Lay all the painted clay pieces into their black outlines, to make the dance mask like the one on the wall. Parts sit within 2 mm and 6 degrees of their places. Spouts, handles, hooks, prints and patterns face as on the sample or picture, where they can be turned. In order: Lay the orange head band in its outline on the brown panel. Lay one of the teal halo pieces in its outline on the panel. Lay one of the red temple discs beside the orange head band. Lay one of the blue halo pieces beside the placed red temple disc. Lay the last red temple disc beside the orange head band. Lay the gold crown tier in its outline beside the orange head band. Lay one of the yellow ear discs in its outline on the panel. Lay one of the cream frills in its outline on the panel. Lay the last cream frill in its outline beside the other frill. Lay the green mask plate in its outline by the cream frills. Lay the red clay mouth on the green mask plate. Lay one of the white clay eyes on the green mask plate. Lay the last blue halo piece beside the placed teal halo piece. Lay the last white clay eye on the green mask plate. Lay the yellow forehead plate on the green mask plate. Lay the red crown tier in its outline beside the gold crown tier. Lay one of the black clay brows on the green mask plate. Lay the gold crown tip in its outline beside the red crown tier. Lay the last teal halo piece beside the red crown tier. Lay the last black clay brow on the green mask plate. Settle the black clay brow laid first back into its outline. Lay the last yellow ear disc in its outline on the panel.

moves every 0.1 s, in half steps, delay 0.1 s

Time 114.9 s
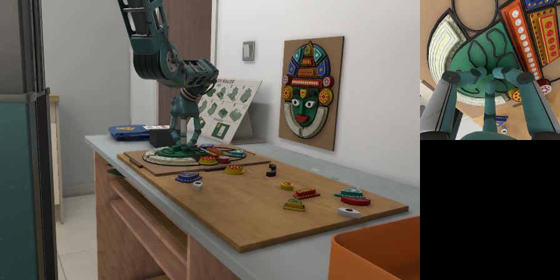C511 R482564545500600500586500448013t500484652i512507652m487507652e468499477

R503514501
R503512501
R502508499
R500504500
R499502498
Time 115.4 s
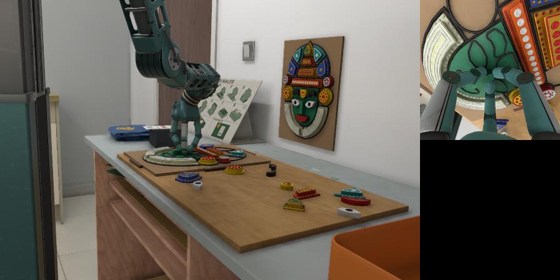C511 R482568545498600499586501448013t500484652i512507652m487507652e469499478

hold
hold
Rt500505498i494496497m506496497
Rt500499500i499500500m501500500
Ri501500500m499500500
R500500500t500498500i501501500m499501500
Ri502501499m499501499
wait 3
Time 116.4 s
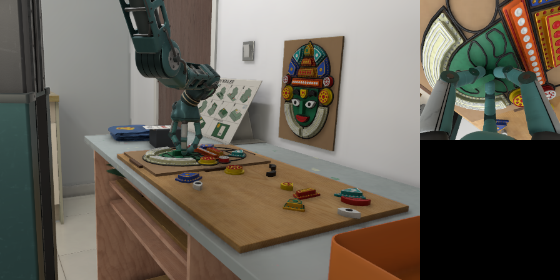C511 R482568545498600499586501448019t500482652i515509651m485509651e469498478

Rm499500500
R500498500
R500494500t500498500i502501501m498501501
R500488500i503502501m498501501
R499478498t500498501m498501501
R501464497t500498500m498501500
R515464485500510500500t500494500i505503500m495503500
